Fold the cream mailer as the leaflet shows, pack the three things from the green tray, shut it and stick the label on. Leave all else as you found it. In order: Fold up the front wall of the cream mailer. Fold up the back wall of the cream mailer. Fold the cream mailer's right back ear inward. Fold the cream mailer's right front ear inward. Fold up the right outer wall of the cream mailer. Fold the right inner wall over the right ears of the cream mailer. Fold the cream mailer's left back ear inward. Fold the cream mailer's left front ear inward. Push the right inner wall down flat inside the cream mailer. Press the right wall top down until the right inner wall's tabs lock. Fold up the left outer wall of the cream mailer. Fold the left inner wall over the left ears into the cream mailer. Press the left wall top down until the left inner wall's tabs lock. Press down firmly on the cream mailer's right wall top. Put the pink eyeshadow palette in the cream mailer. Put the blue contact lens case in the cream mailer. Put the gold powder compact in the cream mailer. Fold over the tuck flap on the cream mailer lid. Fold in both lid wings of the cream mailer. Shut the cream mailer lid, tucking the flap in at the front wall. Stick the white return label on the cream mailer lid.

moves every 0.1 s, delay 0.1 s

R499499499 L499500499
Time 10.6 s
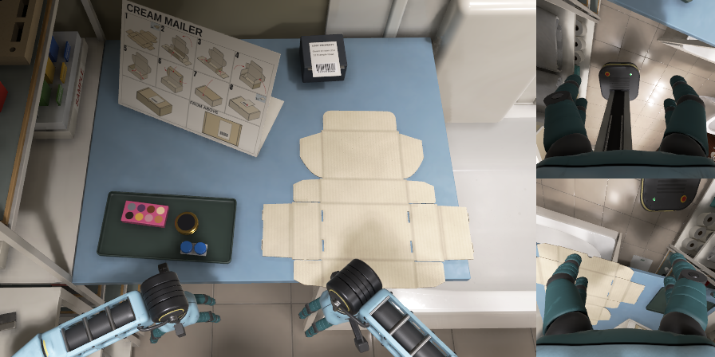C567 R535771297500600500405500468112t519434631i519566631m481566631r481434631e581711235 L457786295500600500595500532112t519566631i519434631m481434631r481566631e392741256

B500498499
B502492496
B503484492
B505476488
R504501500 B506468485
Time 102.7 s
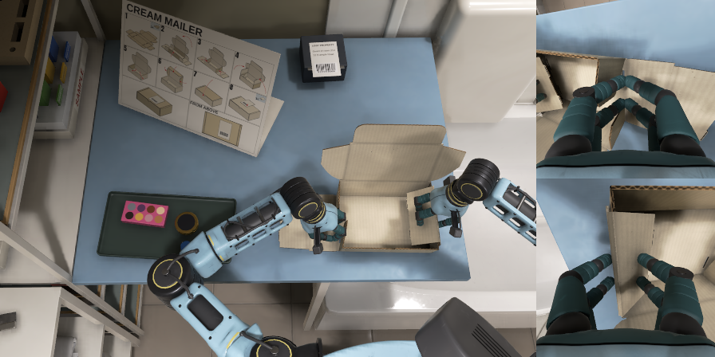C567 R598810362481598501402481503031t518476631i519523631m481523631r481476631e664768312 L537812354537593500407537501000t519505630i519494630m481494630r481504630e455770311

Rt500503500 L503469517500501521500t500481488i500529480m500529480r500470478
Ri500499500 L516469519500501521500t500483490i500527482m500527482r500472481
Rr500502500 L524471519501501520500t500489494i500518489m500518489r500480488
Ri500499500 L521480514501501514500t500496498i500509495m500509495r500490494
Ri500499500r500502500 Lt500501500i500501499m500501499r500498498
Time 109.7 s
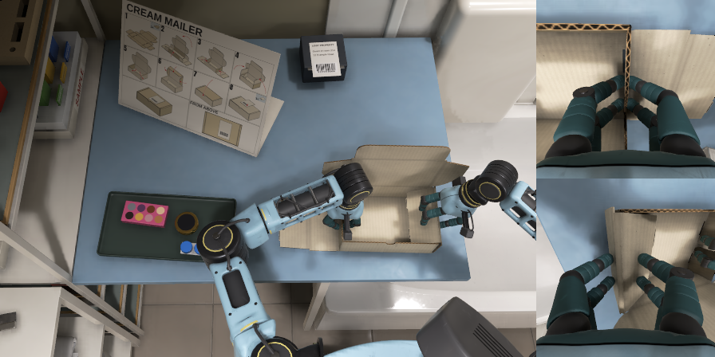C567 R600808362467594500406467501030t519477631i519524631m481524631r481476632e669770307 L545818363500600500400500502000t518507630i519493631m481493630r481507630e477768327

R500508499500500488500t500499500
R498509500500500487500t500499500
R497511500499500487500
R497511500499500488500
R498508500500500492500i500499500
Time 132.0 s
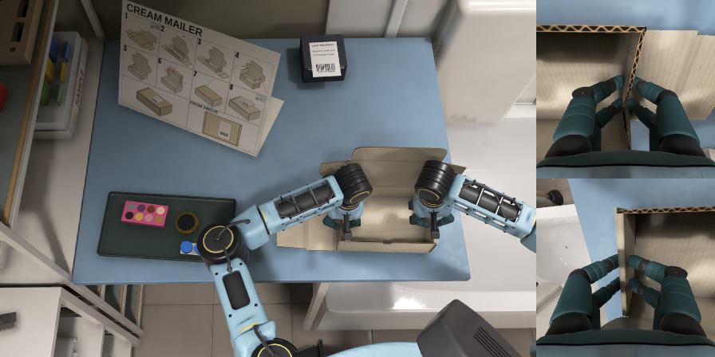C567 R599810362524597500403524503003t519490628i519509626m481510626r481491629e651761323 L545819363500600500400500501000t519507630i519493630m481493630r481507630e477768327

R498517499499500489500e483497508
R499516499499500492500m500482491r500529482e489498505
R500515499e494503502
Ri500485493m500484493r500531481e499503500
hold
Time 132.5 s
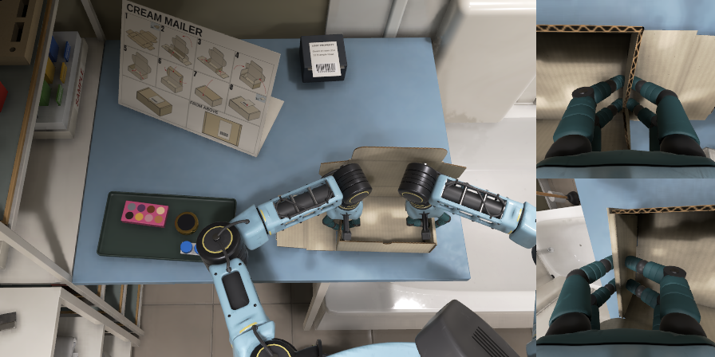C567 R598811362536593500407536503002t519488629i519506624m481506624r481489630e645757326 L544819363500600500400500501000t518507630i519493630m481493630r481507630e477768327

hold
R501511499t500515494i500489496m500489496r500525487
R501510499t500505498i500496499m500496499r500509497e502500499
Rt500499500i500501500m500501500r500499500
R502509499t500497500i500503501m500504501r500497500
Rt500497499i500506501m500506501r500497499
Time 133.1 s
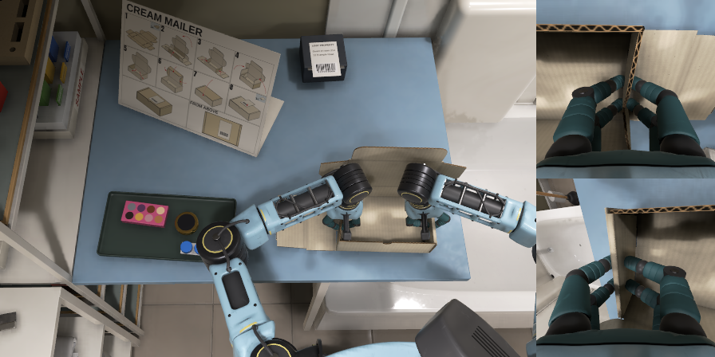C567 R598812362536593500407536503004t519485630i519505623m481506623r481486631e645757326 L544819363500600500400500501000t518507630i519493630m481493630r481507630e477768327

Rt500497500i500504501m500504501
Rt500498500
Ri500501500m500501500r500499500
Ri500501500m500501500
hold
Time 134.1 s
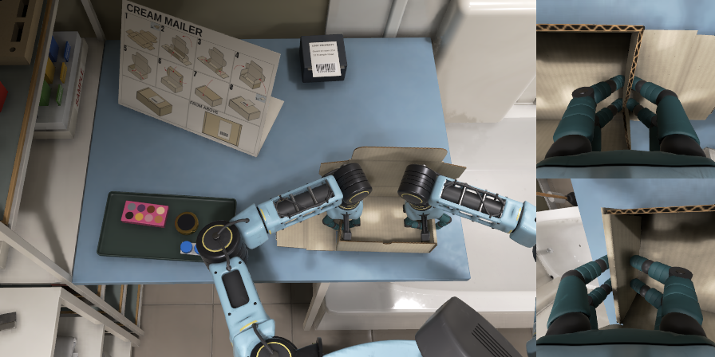C567 R598814362536593499407536503019t519480630i519515626m481516627r481481631e645757326 L545819363500600500400500502000t519507630i519493630m481493630r481507630e477768327

Rt500497501i500516505m500515505r500496500
R500500500500500503500t500498501i500509503m500512503
R501500500500500509500i500500501
R502498500504499512500i500496499m500503500
R502496500510498511500i500495499m500494499
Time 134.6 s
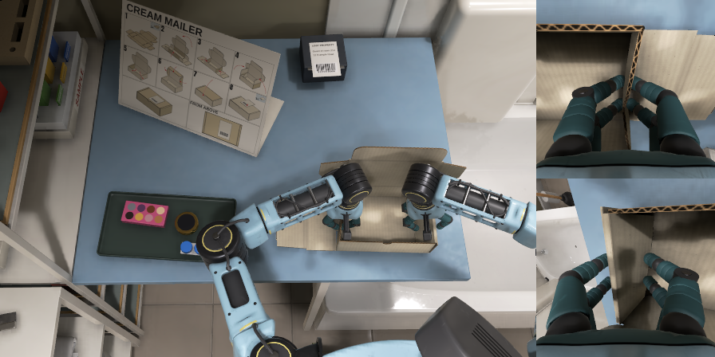C567 R598814362530595499405530503039t519475631i519531632m481535633r481476631e647757325 L544819363500600500400500502000t519507630i519493630m481493630r481507630e477768327

R502494501516497508500i500495499m500490499
R501494502519497506500m500491499
R501494502520497506500i500496499
R501494502520498506500
R501493502520498506500
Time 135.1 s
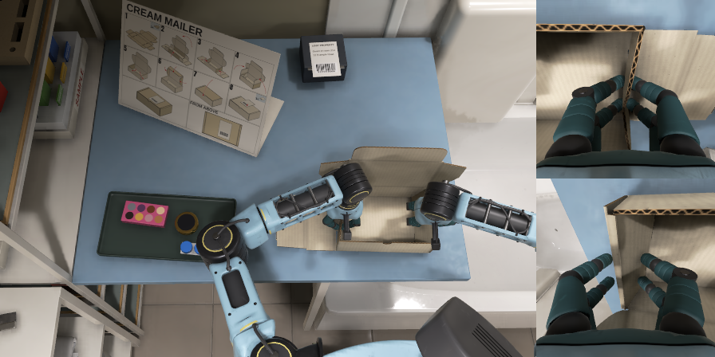C567 R598811363518595525402517505035t519475631i519527631m481526632r481476631e658757320 L545819363500600500400500502000t519507630i519493630m481493630r481507630e477768327

R501493502520497506500
R501494502520497506500
R501494501519497506500
R501494501519498506500e516501485
R501494502520498506500i500499500
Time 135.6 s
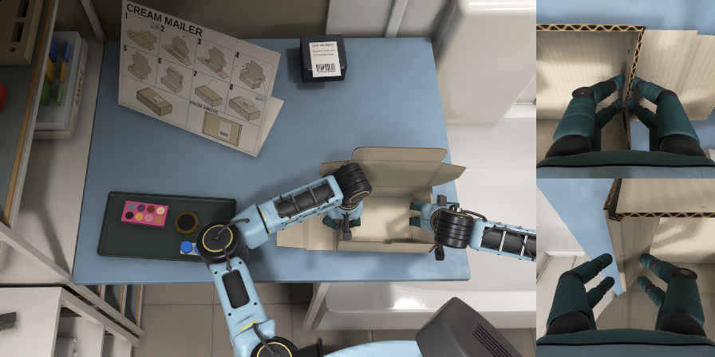C567 R599808365507585553400506504034t519475631i519526631m481525631r481476631e666758313 L545819363500600500400500502000t519507630i519493630m481493630r481507630e477768327

R500495502516498505500
R500497501510498503500
hold
Ri500500501
hold
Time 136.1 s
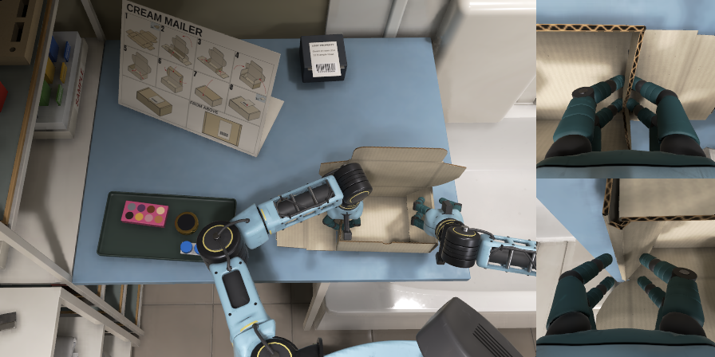C567 R599806366501574567400500502034t519475631i519526631m481525631r481476631e671759309 L545819363500600500400500501000t519507630i519493630m481493630r481507630e477768327

hold
Rt500506500m500494500r500504501
R501500499
Rt500506499m500494499r500505500
Rt500506500m500494500r500506500
R500500500t500505500m500494500r500506500
Rt500505500i500500499m500495500r500506500
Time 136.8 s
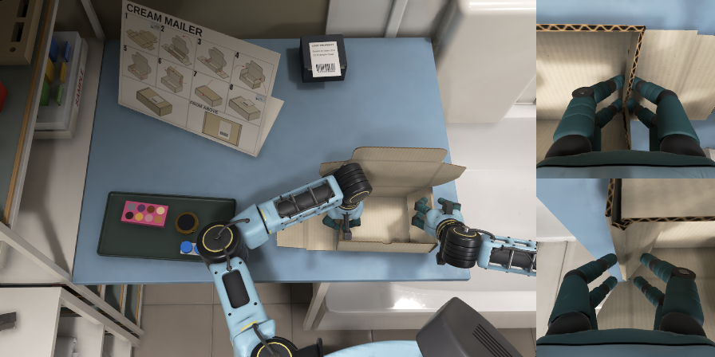C567 R599806366501574567400500502028t519483631i519527632m481519631r481481631e671759308 L545819363500600500400500502000t519507630i519493630m481493630r481507630e477768327

Rt500505500m500495500r500506500 Lt500491496r500489495
Rt500505500m500495500r500506500
Rt500500499m500495500r500506500
Rm500495500r500506500
Rt500499500m500495500r500506500
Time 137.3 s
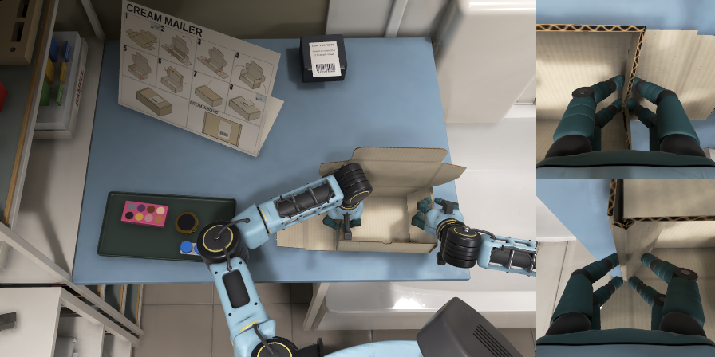C567 R599806366501574567400500502024t519488632i519528631m481511631r481489631e671759308 L545819363500600500400500502000t518507630i519493630m481493630r481507630e477768327

Rm500495500r500505500
Rt500505499i500492499m500493497r500507497
Rt500512495i500481495m500484491r500516491
Rt500510495i500483495m500485491r500515491
Rt500512495i500485496m500484492r500516491
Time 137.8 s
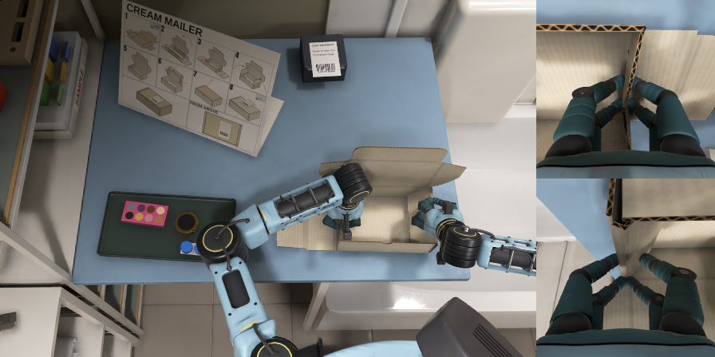C567 R599806366501574567400500502018t519488631i519523630m481506631r481495631e671759308 L545819363500600500400500502000t518507630i519493630m481493630r481507630e477768327

R499500499t500513495i500487496m500481490r500519490
Rt500514493i500485494m500478487r500522487
Rt500516492i500482493m500475485r500525485
Rt500518491i500479491m500472482r500527482
Rt500519489i500477489m500469479r500530479
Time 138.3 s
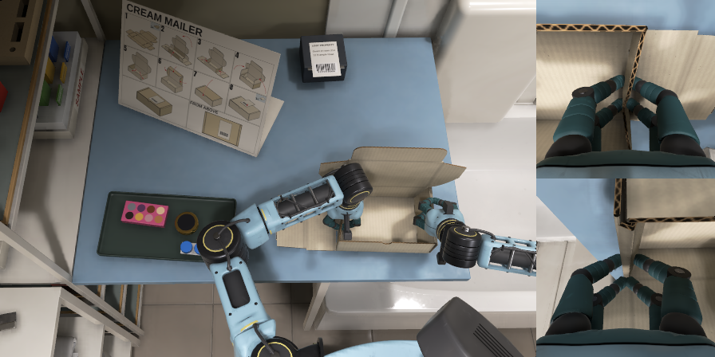C567 R599807366501574567400500502009t519491630i519516629m481506630r481496630e671759308 L545819363500600500400500502000t518507630i519493630m481493630r481507630e477768327

Rt500520489i500477488m500468478r500530478
Rr500530478
Ri500480489
hold
Ri500481490
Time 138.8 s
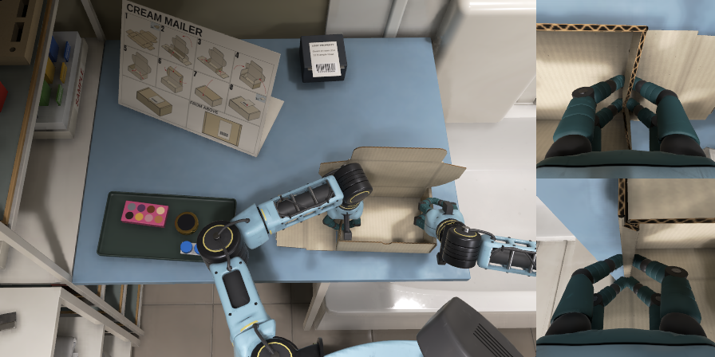C567 R599807366501574567400500502004t518493629i519513628m481506631r481497630e671759308 L545819363500600500400500502000t518507630i519493630m481493630r481507630e477768327

Rt500501502i500494501
Rt500501503i500491498
Rt500503503
Rt501506501
Rt501510497
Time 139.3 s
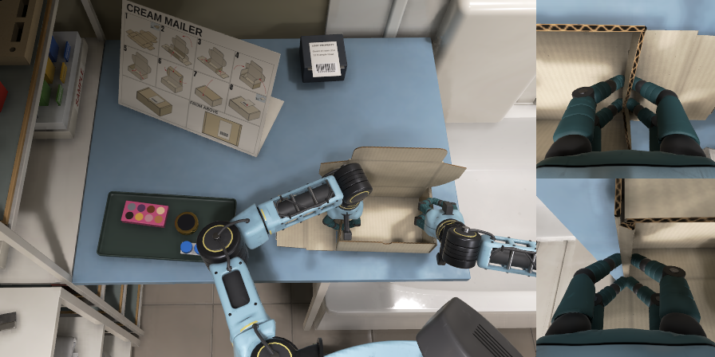C567 R599807366501574567400500502006t518490633i519513630m481506630r481496630e671759308 L545819363500600500400500502000t518507630i519493630m481493630r481507630e477768327

Rt501512493i500491497
Rt500508495
hold
hold
hold
Rt500515492i500488495
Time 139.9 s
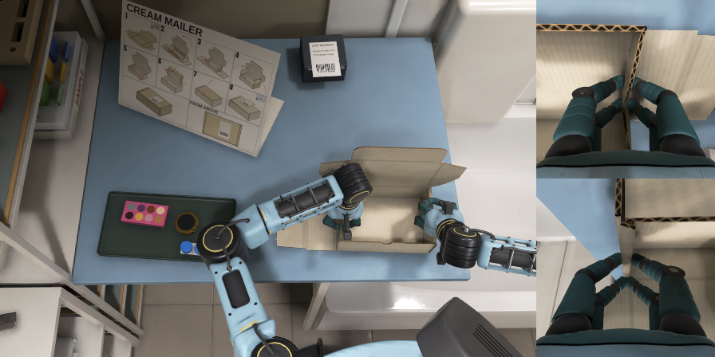C567 R599807366501574567400500502005t519491632i519512630m481506630r481496630e671759308 L545819363500600500400500502000t518507630i519493630m481493630r481507630e477768327

Rt500516491
hold
Rt500514492i500488495
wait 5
R499502499
R499504499
R499506499
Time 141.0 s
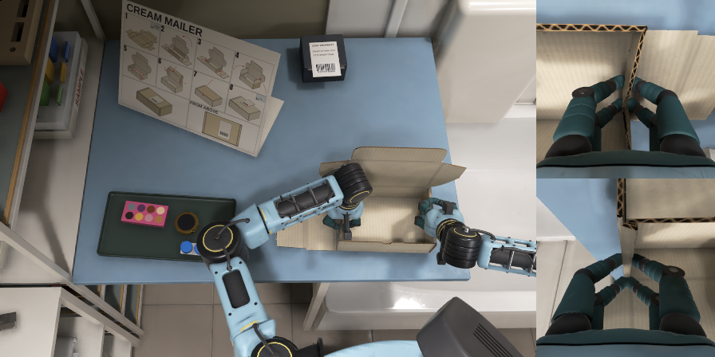C567 R599807366501574567400500502004t519492631i519512630m481506630r481496630e671759308 L545819363500600500400500502000t518507630i519493630m481493630r481507630e477768327

R499507499
R499508499
R499508500
R499508500
hold
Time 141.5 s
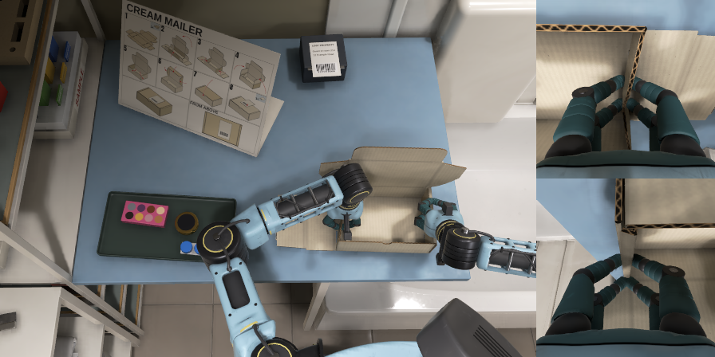C567 R599807366501573568400500502004t518492631i519511630m481506630r481496630e671759308 L545819363500600500400500501000t518507630i519493630m481493630r481507630e477768327

hold
R499510500
R499512499
R499513499
R499514500
R500514500
hold
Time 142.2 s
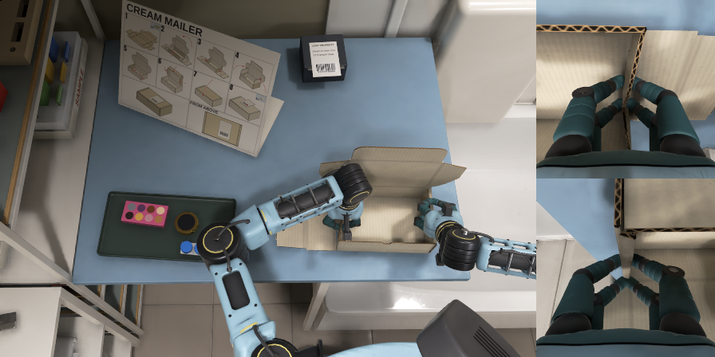C567 R599808366501573569400500502004t518491631i519511629m481506630r481496630e671760308 L545819363500600500400500501000t518507630i519493630m481493630r481507630e477768327

hold
R499514500497504496500
R498515500497507493500
R498515500497510491500
R498516500497510491500
R499515500497507493500
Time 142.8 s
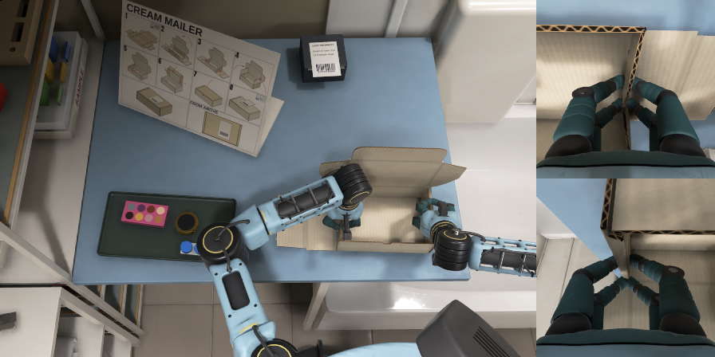C567 R599808366510572568401507508003t518491631i519510629m481506630r481496630e667761312 L545819363500600500400500501000t518507630i519493630m481493630r481507630e477768327

hold
hold
hold
R501511500 L500503499t500493497i500508497m500508497r500491496
R501507500 L500502499t500498499i500503499m500503499r500497499
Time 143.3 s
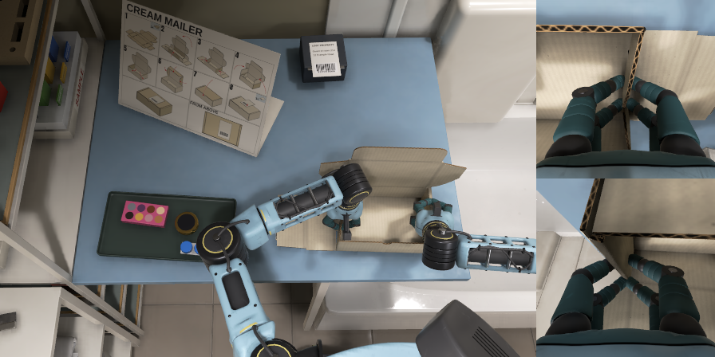C567 R598808366519571568402513514003t518490631i519509629m481506630r481496630e663761315 L544819363500600500400500501000t518507630i519493630m481493630r481507630e477768327

R501504500 L500501499t500501500i500499500m500499500r500501500
R501502500 Lt500503500i500497500m500497500r500503500
R501501500 Lt500505500i500495500m500495500r500505500
R500500499 Lt500515500i500485500m500485500r500515500
R501499499 Lt500513500i500487500m500488500r500513500
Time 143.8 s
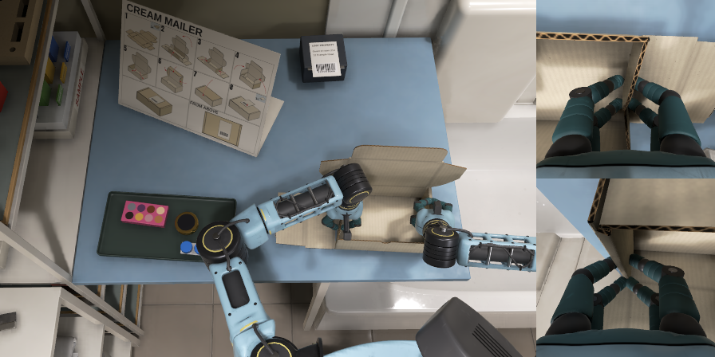C567 R598807366518573566402513513004t518491631i519511629m481506630r481496630e663761315 L544819363500600500400500501007t518512630i519489631m481489630r481511631e477768327

L500499499t500508500i500491500r500509500
Lm500496500
hold
hold
hold
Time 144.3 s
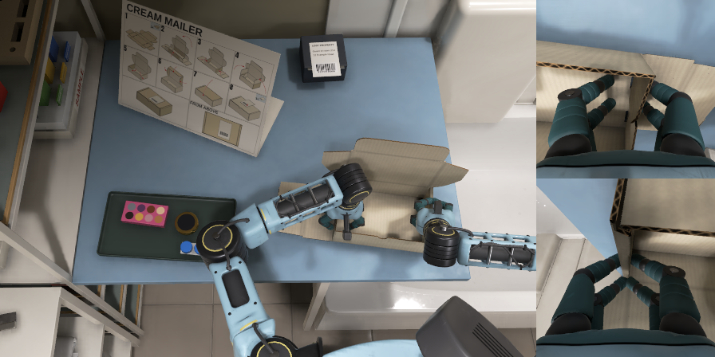C567 R599807366519573566402513514004t519492631i519512630m481506630r481496630e663761315 L545819363500600500400500501029t518522631i519478631m481478631r481523631e477768327

hold
R500501499
hold
hold
Rt500491500i500503500
Rt500490499i500504500
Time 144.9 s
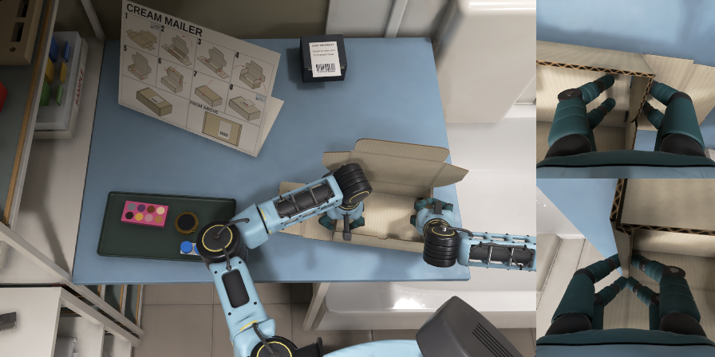C567 R599807366519573566402513514004t519492631i519513630m481506630r481496630e663761315 L545819363500600500400500501029t518522631i519478631m481477631r481523631e477768327

Rt500491498i500505500
Rt500495500i500503500
Rt500501501i500499500
Ri500497501
Rt500502501
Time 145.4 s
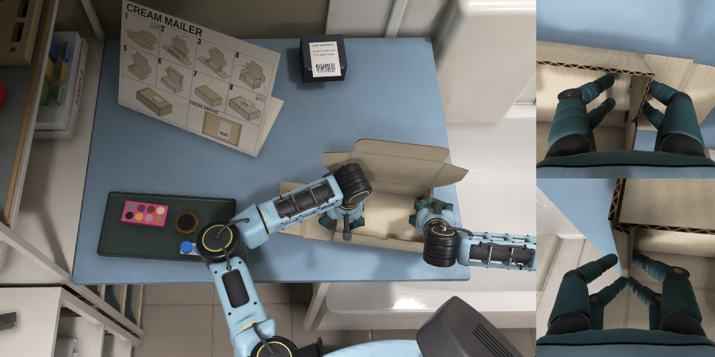C567 R599807366519573566402513514017t519483630i519516630m481506630r481496630e663761315 L545819363500600500400500501029t518522631i519478631m481477631r481523631e477768327

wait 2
Ri500499500
Ri500498500
hold
Ri500497500
Ri500497499 Lt500505500i500495500m500495500r500505500
R500500499 L500498499
L500497499
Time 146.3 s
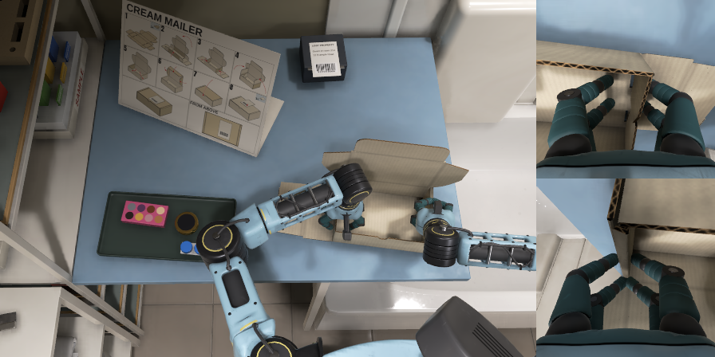C567 R599807366519573566402513514013t519484631i519514631m481505630r481496630e663761315 L545819363500600500400500501033t518525631i519475631m481475631r481525631e477768327

R500499499i500498498 L500495499
L500495500i500499500
hold
R500499499i500499499 L500498499
Ri500500501
